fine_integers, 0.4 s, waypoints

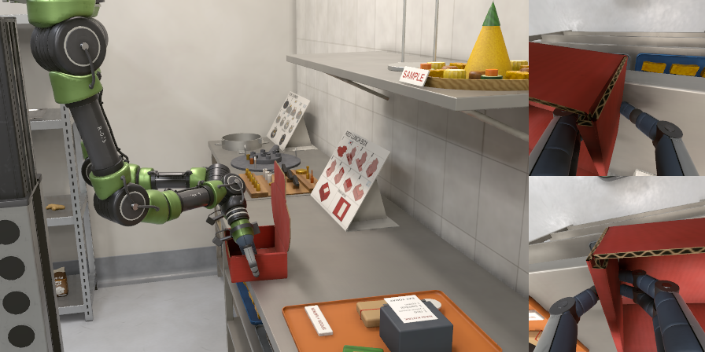R 490 -80 888, 25 -9 -96, 10 99 -7, 3, tips 0 -12 143, 12 9 144, -12 9 144. L 508 139 879, 32 -25 -91, 13 97 -22, 4, tips 0 11 143, 12 -10 143, -12 -10 145. Base. Camera 195 -1541 1571, 21 94 -27, 97 -23 -3
49004,-7955,88843,1354,28755,-1173,349,0,-1170,14266,1151,901,14351,-1152,877,14390,50829,13934,87895,1228,27754,-3435,379,0,1083,14318,1152,-968,14322,-1151,-1043,14473,0,0,0

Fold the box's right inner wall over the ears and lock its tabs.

50486,-7963,88863,1291,28771,-1172,0,0,485,13517,1151,-80,13992,-1152,-360,13928,52065,14011,87969,1065,27777,-3382,0,0,66,13969,1151,617,13532,-1151,654,13589,1,-1,2
